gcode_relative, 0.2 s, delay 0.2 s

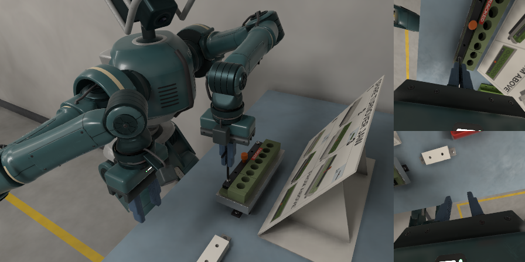R 311 -371 160, -1 0 -100, 1 -100 0, 38. L 369 -155 145, -1 2 -100, 99 11 -1, 5. Base. Camera 629 -627 586, -49 68 -55, 83 55 -6

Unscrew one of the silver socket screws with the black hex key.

T2 G91 G1 X-0.1 Y0.1 Z0.0 A-0.5 B-0.1 C-24.1 S0.0
